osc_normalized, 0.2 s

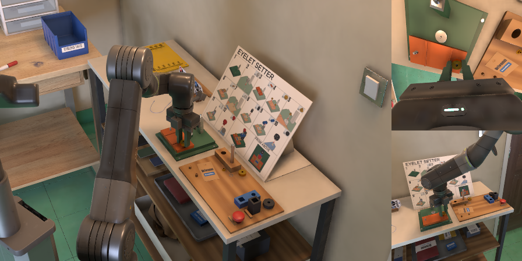R 595 196 49, 1 0 -100, -3 -100 0, 23. Base. Camera -493 -709 1136, 63 50 -59, 62 -79 0

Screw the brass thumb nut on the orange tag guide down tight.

[0.003, 0.000, 0.002, -0.002, 0.001, -0.268, 0.78, 0.000, 0.000, 0.000]
